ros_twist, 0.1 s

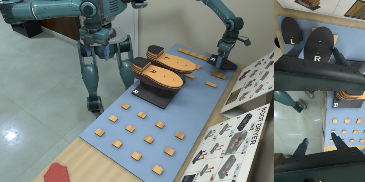R 425 -51 279, 0 0 -100, 56 83 0, 78. L 395 599 127, 1 0 -100, 62 -79 0, 95. Base. Camera 1187 -39 786, -70 15 -70, 21 98 0

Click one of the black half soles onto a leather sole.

right_twist: {linear: {x: 0.000, y: 0.000, z: 0.000}, angular: {x: 0.00, y: 0.00, z: 0.00}}
right_gripper: {position: 0.078}
left_twist: {linear: {x: 0.067, y: -0.164, z: 0.154}, angular: {x: 0.00, y: 0.00, z: 0.00}}
left_gripper: {position: 0.085}
cmd_vel: {linear: {x: 0.000, y: 0.000}, angular: {z: 0.00}}
